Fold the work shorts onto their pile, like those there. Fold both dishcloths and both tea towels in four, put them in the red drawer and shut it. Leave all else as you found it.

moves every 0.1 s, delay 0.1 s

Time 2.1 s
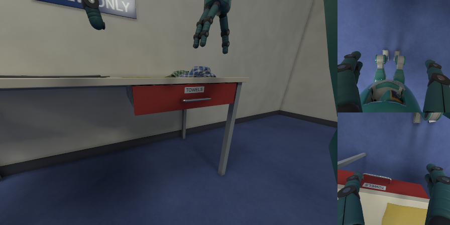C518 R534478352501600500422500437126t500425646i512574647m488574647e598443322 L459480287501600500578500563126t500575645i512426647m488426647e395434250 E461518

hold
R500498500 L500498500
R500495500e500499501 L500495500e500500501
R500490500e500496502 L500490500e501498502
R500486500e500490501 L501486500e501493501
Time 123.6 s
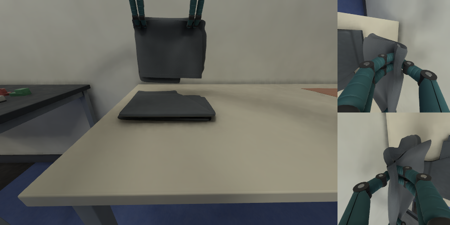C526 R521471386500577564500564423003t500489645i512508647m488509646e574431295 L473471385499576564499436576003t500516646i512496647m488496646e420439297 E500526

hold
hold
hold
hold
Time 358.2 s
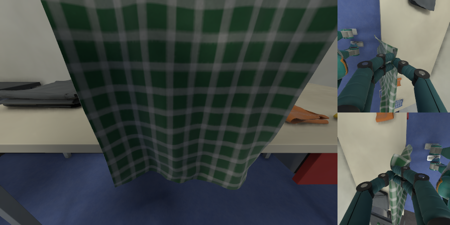C526 R537446289500594534500534406000t500492646i512505647m488504648e607415265 L473446289500594535500465594000t500506647i512493647m488494648e401412272 E500526

B537498500
B548497500
B555496499
B556496499
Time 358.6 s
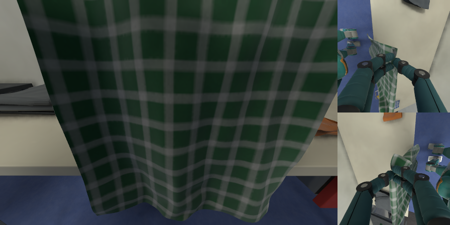C526 R537446289500594534500534406000t500492646i512505647m488504648e607415265 L473446289500594535500465594000t500506647i512493647m488494648e401412272 E500526

B552497500
B544498500
B532498500
B517499500
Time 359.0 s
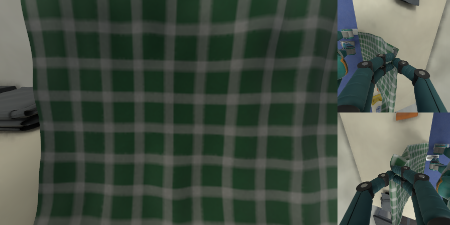C526 R537446289500594534500534406000t500492646i512505647m488504648e607415262 L473446289500594534500466594000t500506647i512493647m488494648e401412270 E500526

hold
hold
hold
hold
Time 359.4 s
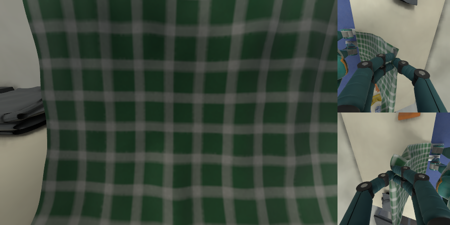C526 R537446289500594534500534406000t500492646i512505647m488504648e607415266 L473446289500594535500465594000t500506647i512493647m488494648e401412273 E500526

hold
hold
R500499499
hold
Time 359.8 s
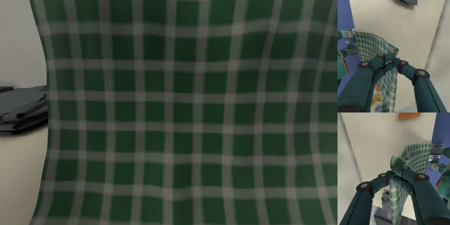C526 R537446289500594534500534406000t500492646i512505647m488504648e607415265 L473446289500594535500465594000t500506647i512493647m488494648e401412272 E500526

hold
hold
hold
R499504505 L499504505
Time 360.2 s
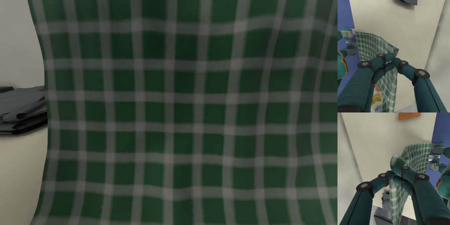C526 R537446289500594534500534406000t500492646i512505647m488504648e607415265 L473446289500594534500466594000t500506647i512493647m488494648e401412272 E500526

R499508512499500500500 L499508511499500500500
R498514519498500500500 L498513518498500500500
R498517523498500500500 L497517523497500500500
R498519524498500500500 L497519525
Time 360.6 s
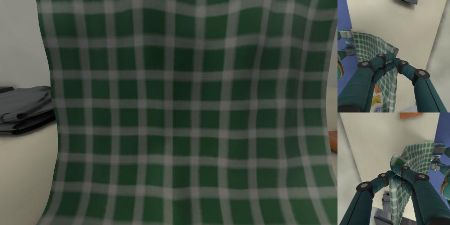C526 R536452297500595532500532405000t500492646i512505647m488504648e606418269 L472452296500595532500468595000t500506647i512493647m488494648e400416275 E500526

R498519524498500500500 L498520524498500500500
R498520523498500500500 L498520523497500500500
R499520523498499500500 L498520522
R499520523498500500500 L498520522498500500500
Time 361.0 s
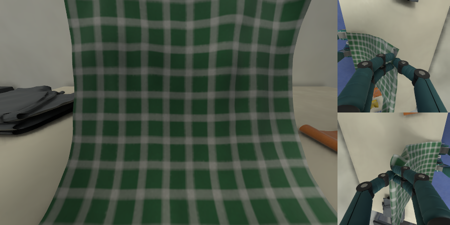C526 R535459306500596529500529404000t500492646i512505647m488505648e606422273 L471459305500596528500472596000t500506647i512493647m488494648e399421278 E500526

R499521522498500501500 L499521522497500500500
R500522521497500501500e498508507 L499522522497500500500
R500522521497500500500 L500522521497500500500
R500522521497500500500 L500523520498500500500
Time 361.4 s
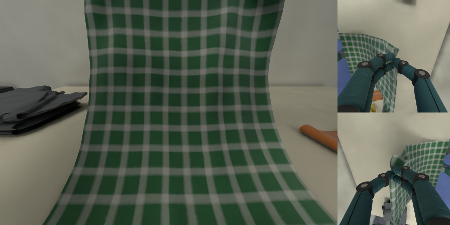C526 R535470317500597524500524403000t500492646i512505647m488505648e604427278 L471470316500597523500477597000t500506647i512493647m488494648e400428283 E500526

R500523521497500500500 L499524520498500500500e502511507
R501523520498500500500 L500523520497499499500e503510507
R500523520498500500500 L500523520497500500500e504512508
R500523520497500500500 L500524520497500500500e504513508
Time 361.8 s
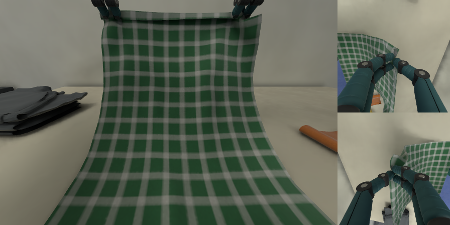C526 R535480324500598520500520402000t500492646i512505647m488505648e603431281 L471480324500598520499480598000t500506647i512493647m488494648e401433286 E500526

R500525519497500500500 L499525520497500500500
R500522520498500500500 L500522519498500500500
R500525519497500500500 L500525518497500500500
R500525518497500501500 L500525518497500500500
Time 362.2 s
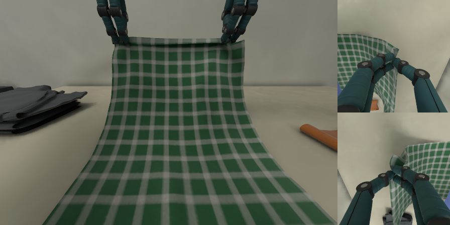C526 R535490333500599515500515401000t500492646i512505647m488505648e600436286 L471490333500599515500485599000t500506647i512493647m488494648e404438290 E500526

R500525518497500500500 L500525518497500500500
R500525518497500500500 L500525518497500500500
R499524517497500500500 L500524517498500500500
R500518513 L500519513498500500500
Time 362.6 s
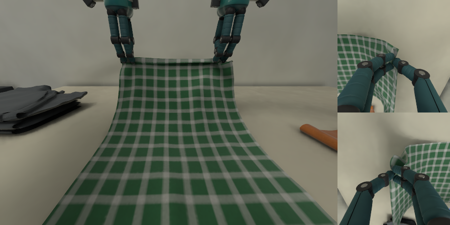C526 R535502342500600509500509400000t500492646i512505647m488505648e595444292 L471502341500600509500491600000t500506647i512493647m488494648e408446295 E500526

R500512509499500500500 L499512508
R500505504 L500506503
hold
hold
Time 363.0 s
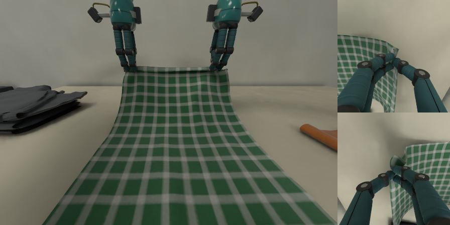C526 R535505344500600508501508400000t500492646i512505647m488505648e593446293 L471506344500600508500492600000t500506647i512493647m488494648e410448296 E500526

hold
hold
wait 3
R500505504 L500504504499500500500
R500511509499500500500 L500510509498500500500
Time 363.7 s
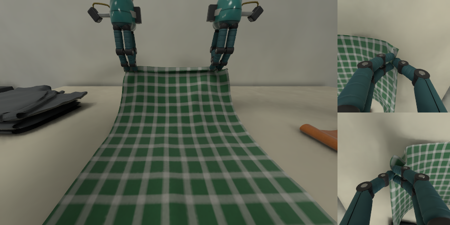C526 R535506344500600508501508400000t500492646i512505647m488505648e594446293 L471506344500600508500492600000t500506647i512493647m488494648e409448296 E500526

R500518513498500500500 L500518514498500500500
R500521517497500500500e486508508 L500522517498500500500
R500524518497500500500e486512508 L499524517497500500500
R499524517498500500500e486514508 L500524517497500500500
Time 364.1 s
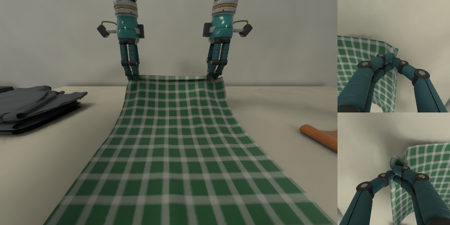C526 R535515351500600504501504400000t500492646i512505647m488505648e588452297 L471515351500600504500496600000t500506647i512493647m488494648e415454299 E500526

R500526516497500500500 L500526515497500500500
R500523516498500500500 L500523516498500500500
R500524514499500500500 L500525515
R500525514 L500525514
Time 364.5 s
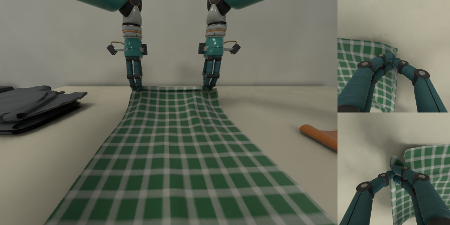C526 R535525357500600500501500400000t500492646i512505647m488505648e583457299 L470525357500600500500500600000t500506647i512493647m488494648e421459301 E500526

R500525514 L500525513
R500526513 L500524512
R500519509 L500519509
R500513506 L500513506
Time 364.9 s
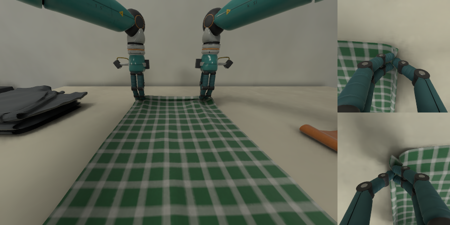C526 R535536363500600500501500400000t500492646i512505647m488505648e576464301 L471536362500600500500500600000t500506647i512493647m488494648e427466302 E500526

L499506503
R500502500
hold
hold
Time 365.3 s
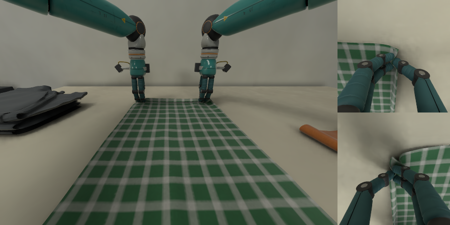C526 R535538364500600500501500400000t500492646i512505647m488505648e574466302 L470538364500600500500500600000t500506647i512493647m488494648e429468303 E500526

hold
hold
hold
hold
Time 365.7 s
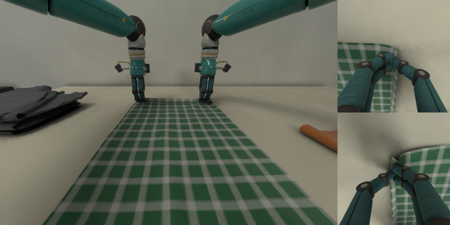C526 R535538364500600500501500400000t500492646i512505647m488505648e575466302 L470538364500600500500500600000t500506647i512493647m488494648e429468303 E500526

hold
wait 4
R500500503t500510495i500494497m500491496 L500500502t500488494i500509496m500508496
R500500505t500500498i500503499m500501498 L500500504t500499497i500499498m500499498
R499500505t500487499i500515500m500515499 L501500505t500514499i500486499m500486499
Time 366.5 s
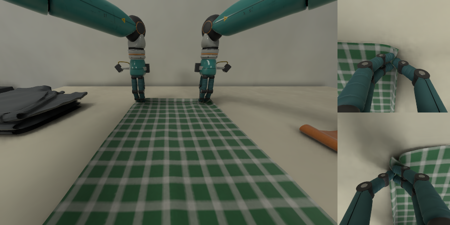C526 R535538364500600500501500400000t500492646i512505647m488505648e574466302 L470538364500600500500500600000t500506647i512493647m488493648e429468303 E500526

R500499504t500481500i500521500m500520499 L500500505t500521500i500481500m500481500
R500499504t500482500m500519500 L500499505t500519500i500482500m500483500
R500500505t500490500 L500499505i500490500
R500500505 L500500505i500496500
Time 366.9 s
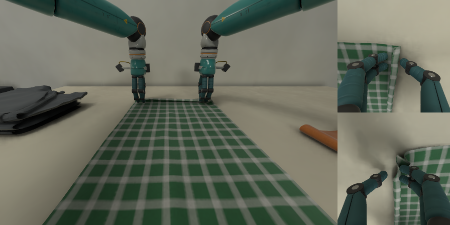C526 R535538366500600500501500400029t500476645i512522647m488521646e572467302 L470538366500600500500500600030t500524646i512477647m488477647e432469303 E500526

R499500505t500499500 L501500505t500501500
R500500505 L501499504
R500500505 L500499504
R500499505 L500500505
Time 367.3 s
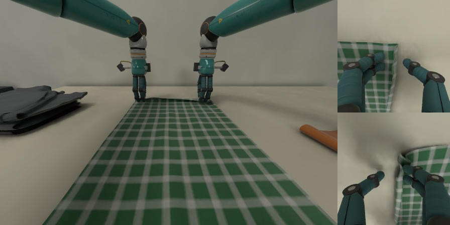C526 R535538369500600500501500400037t500472645i512526647m488527646e568468303 L470538368500600500500500600037t500528645i512473646m488474646e436469303 E500526

R500499505 L500500505
hold
hold
hold
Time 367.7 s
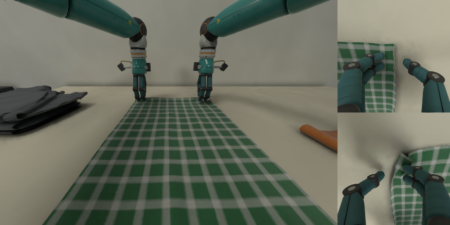C526 R535538370500600500501500400037t500472645i512527647m488527646e566468303 L470538370500600500500500600037t500528645i512473646m488473646e438470303 E500526

R501497501 L500498502
R502494502 L499495503
R505492503 L499493502
R508492503 L498492501
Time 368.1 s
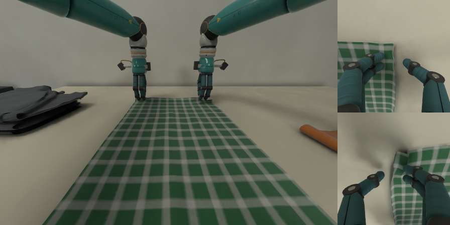C526 R536536371500600500501500400037t500472645i512527647m488527646e566467303 L470536371500600500500500600037t500528645i512473646m488473646e439469303 E500526

R510494501 L498493500
R512495499 L499495500
R511497498 L500497499
R508499499 L500498499
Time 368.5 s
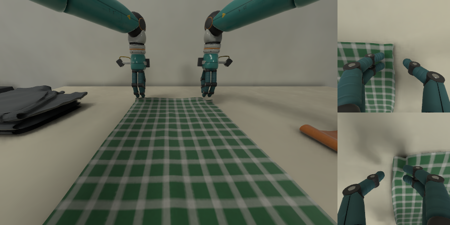C526 R540533371500600500501500400037t500472645i512527647m488527646e569466303 L470534371500600500500500600037t500528645i512473646m488473646e438468303 E500526

R504500499
hold
hold
hold
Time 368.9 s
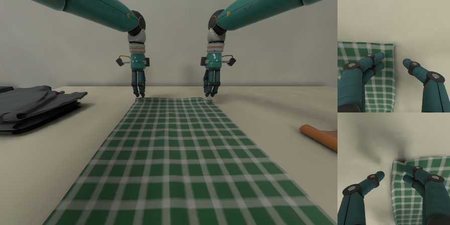C526 R542533371500600500501500400037t500472645i512527647m488527646e571465303 L469533371500600500500500600037t500528645i512473646m488473646e438467303 E500526

R499507497498500500500 L499506498498500500500
R499514494496500500500 L499512496496500500500
R499517495496500500500 L500516497496500500500
R499515498 L500515499497500500500
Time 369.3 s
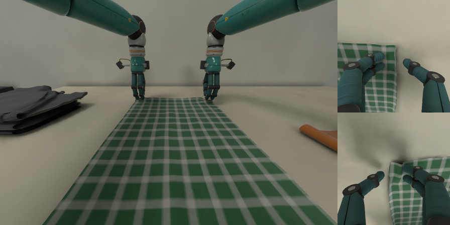C526 R542538369500600496501496400037t500472645i512527647m488527646e569468303 L469538369500600496500504600037t500528645i512473646m488473646e441470303 E500526

R500510499499500500500 L500509500
hold
hold
hold
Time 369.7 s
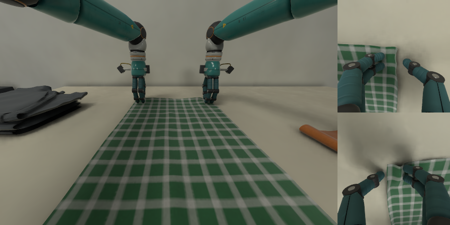C526 R542540369500600496501496400037t500472645i512527647m488527646e568470303 L469540370500600495500505600037t500527645i512473646m488473646e444472303 E500526

R500502498t500504500i500495500m500495500 L500502498t500496500i500505500m500504500
R500502496 L500502496
R500502496i500495500m500495500 L500502495t500495500i500505500m500504500
R500502496t500504500i500495500m500495500 L499502496t500496500i500505500m500504500
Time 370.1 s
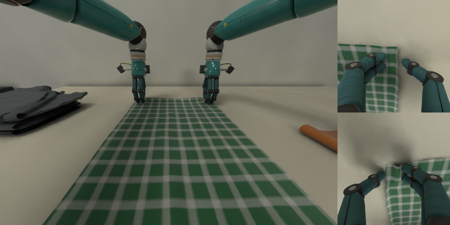C526 R541540368500600496501496400031t500474645i512523647m488523646e569469303 L469540369500600495500505600031t500525645i512477646m488477646e441471303 E500526

R501502496t500504500i500495500m500495500 L499502496t500496500i500505500m500504500
R501502496t500504500i500495500m500495500 L499502496t500496500i500505500m500504500
R500502496t500504500i500495500m500495500 L499502496t500496500i500505500m500504500
R500502496t500504500i500495500m500495500 L500502496t500496500i500505500m500504500
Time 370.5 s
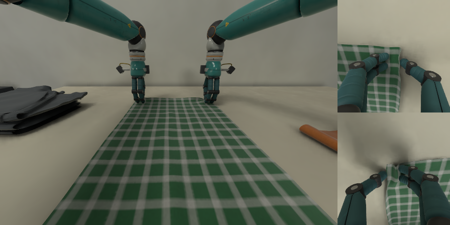C526 R542540367500600496501496400021t500478645i512516647m488516647e572469302 L469540367500600495500505600021t500521645i512484647m488482646e437471303 E500526

R500502496t500504500i500495500m500495500 L500502496t500496500i500505500m500504500
R500502496t500504500i500495500m500495500 L500502496t500496500i500505500m500504500
R501502496t500504500i500495500m500495500 L499502496t500496500i500505500m500504500
R501502497t500504500i500495500m500495500 L499502497t500496500i500505500m500504500
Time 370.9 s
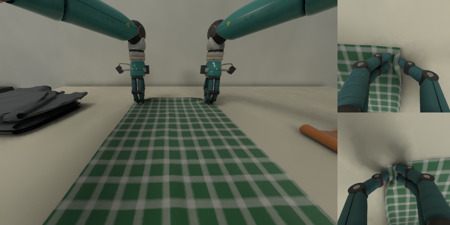C526 R541540365500600496501496400012t500482645i512511647m488511647e574469302 L469540366500600495500505600013t500517645i512489647m488486646e435471303 E500526

R500502498t500504500i500495500m500495500 L500502497t500496500i500505500m500504500
R500502498t500504500i500495500m500495500 Lt500496500i500505500m500504500
Rt500504500i500495500m500495500 Lt500495500i500506500m500505500
Rt500505500i500495500m500494500 Lt500496500i500506499m500505500
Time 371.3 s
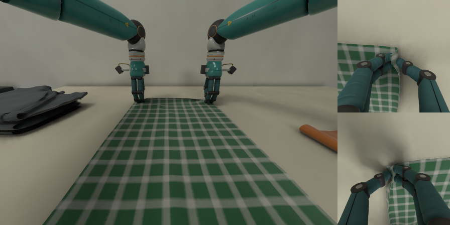C526 R542540364500600496501496400003t500485646i512505647m488506647e575468302 L469540365500600495500505600002t500512645i512494647m488491646e434470303 E500526

Ri500495500 Lt500496500i500506499m500505500
Rt500504500m500495499 Lt500495500i500501499m500505500
Rt500506498i500496498m500494497 Lt500499500m500506500
Rt500510496i500493497m500491496 Li500501499m500506499
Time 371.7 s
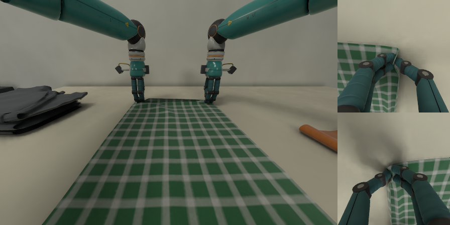C526 R541540364500600496501496400001t500486647i512503648m488505648e575468302 L469540365500600495500505600000t500511646i512494647m488494647e434470303 E500526

Rt500513494i500491495m500489495 Lt500495498i500506498m500504498
Lt500490496i500509497m500506496
Ri500492496 Lt500488495i500510496m500508496
Li500510496
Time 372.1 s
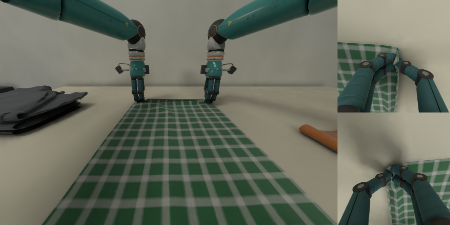C526 R541540364500600495501495400000t500488646i512502646m488503647e575468302 L469540365500600495500505600000t500511646i512495647m488495647e434470303 E500526

hold
R500502502 L499503501
R500501506 L500501505501500500500
R500499511501500500500 L500499510502500500500
R500497514502500500500 L500498512502500500500
R500496514503500500500 L501497511502500500500
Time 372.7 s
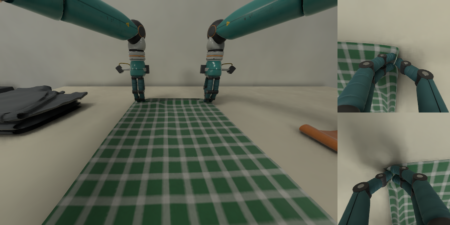C526 R542539367500600496501496400000t500489645i512502646m488503647e571469303 L469539368500600497500503600000t500511646i512496647m488495647e438470303 E500526

Rt500510496 L500498506
R500499502
hold
hold
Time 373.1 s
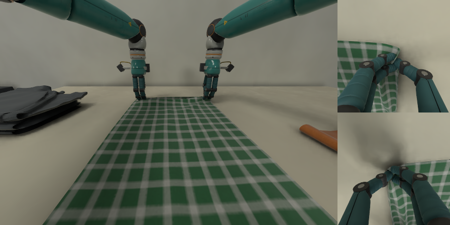C526 R541539370500600498501498400000t500489645i512502646m488502647e569469303 L469539370500600498500502600000t500509645i512496647m488501645e439470303 E500526

R500494500 L500494500
R500487499 L500487499
R500480498501501500500 L500479498501500500500t500490496
R500475496502501500500 L500476496502500500500
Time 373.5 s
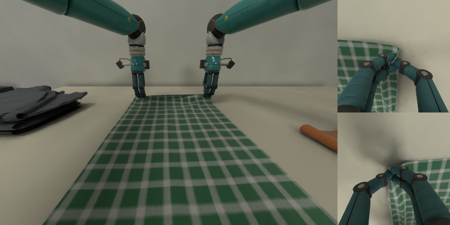C526 R541535370500600499501499400000t500489645i512502646m488502647e570467303 L469535370500600498500502600000t500508645i512496647m488501645e438469303 E500526

R500472494502500500500 L500473494503500500500
R500474491503500500500 L500474492503500500500i500510496
R500475489503500500500 L500475490503500500500
R501475488503500500500 L500475487503500500500
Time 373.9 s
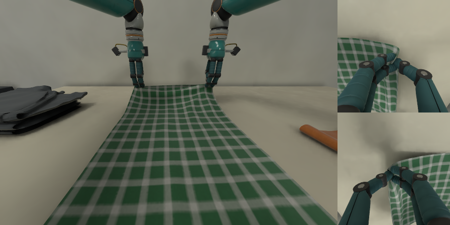C526 R541523367500600503500503400000t500489645i512502646m488502647e577460301 L469523367500600503500497600000t500508646i512496647m488501645e430461303 E500526

R500475486504500500500 L500475486503500500500
R500477485504500500500 L500477485503500500500
R500477484504500500500 L500478484504500500500
R500478483504500500500 L500478483505500500500
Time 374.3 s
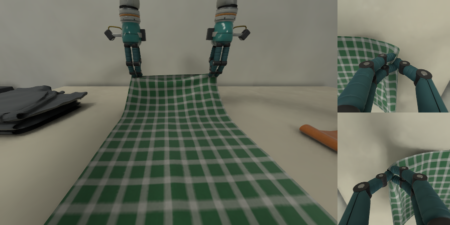C526 R541511360500599510500510401000t500489645i512502646m488502647e589451296 L469511359499600510500490600000t500508646i512496647m488501645e418453299 E500526

R500479482504500500500 L500479482505500500500e482482491
R501480482505500500500 L500480482504500500500
R501485485 L500485486503500499500
R500491490502500500500 L500492490502500500500
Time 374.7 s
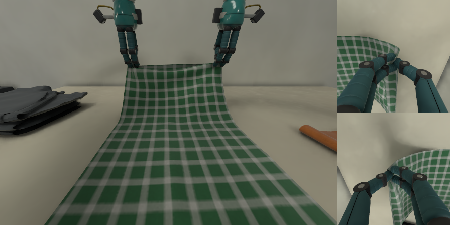C526 R541503353500599517500517401000t500489645i512502646m488502647e594446293 L470503353500599516500484599000t500508646i512496647m488501645e412447297 E500526

R500496495 L500497495501500500500
hold
hold
hold
B499500500
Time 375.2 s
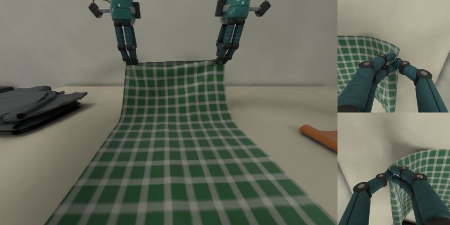C526 R541501351500598518500518402000t500489645i512502646m488502647e597445291 L470502351500598518500482598000t500508646i512496647m488501645e410446295 E500526

B491500500
B478500500
B464500499
B453500499
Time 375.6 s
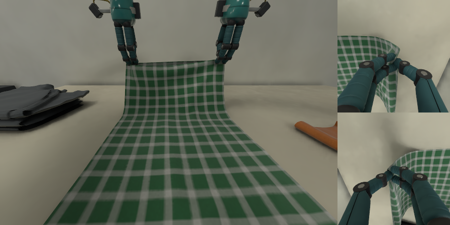C526 R542502351500598518500518402000t500489645i512502646m488502647e597445290 L470502351500598517500483598000t500508646i512496647m488501645e410446294 E500526

B446500499
B442500500
B442500500
B444500499
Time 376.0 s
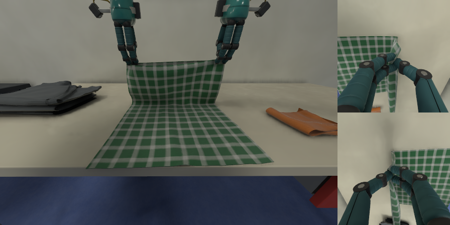C526 R541502351500598518500518402000t500489645i512502646m488502647e597445294 L470502351500598518500482598000t500508646i512496647m488501645e410446299 E500526

L500499500 B452500499
B464500500
B477500500
B490500500
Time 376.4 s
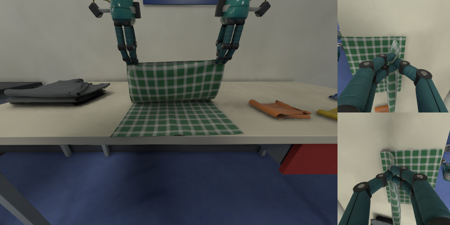C526 R541501351500598519500519402000t500489645i512502646m488502647e597445293 L470501351500598518500482598000t500508646i512496647m488501645e410446297 E500526

hold
hold
B499500500
hold
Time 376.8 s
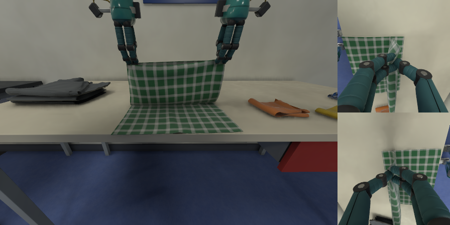C526 R542502351500598518500518402000t500489645i512502646m488502647e597445290 L470502351500598518500482598000t500508646i512496647m488501645e410446295 E500526

hold
hold
hold
hold
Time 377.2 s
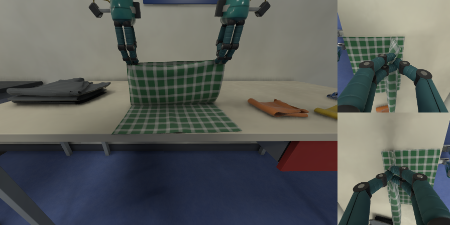C526 R541502351500598518500518402000t500489645i512502646m488502647e597445291 L470502351500598518500482598000t500508646i512496647m488501645e410446295 E500526

hold
hold
hold
hold
hold
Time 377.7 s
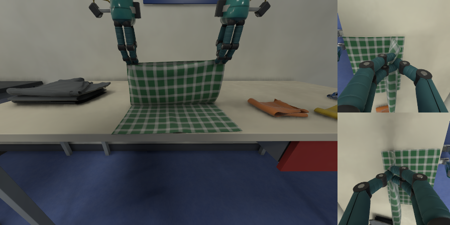C526 R541502351500598518500518402000t500489645i512502646m488502647e597445291 L470502351500598518500482598000t500508646i512496647m488501645e410446295 E500526

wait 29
R500503495502500500500 L500503494502500500500
R500506488504500500500 L501506488504500500500
R501510481505500500500 L501510482505500500500
R500514478506500500500 L501513478507500500500
